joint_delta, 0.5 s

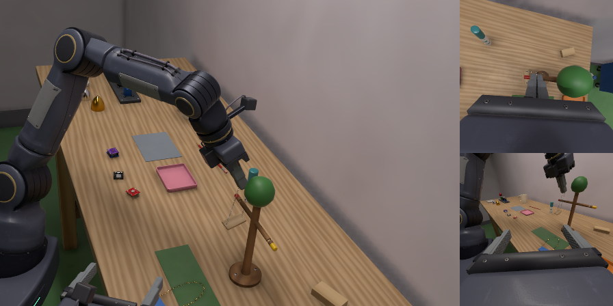R joints 3 25 -1 103 66 79 49, 444 -44 1009, -3 99 -11, 100 4 7, 110. L joints -2 19 18 75 -45 72 65, 565 250 1057, 44 20 -88, 65 -75 15, 1. Torso joints 385. Camera 724 -615 1659, -18 83 -52, 95 28 11

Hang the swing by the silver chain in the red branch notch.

L510503490549492450524499
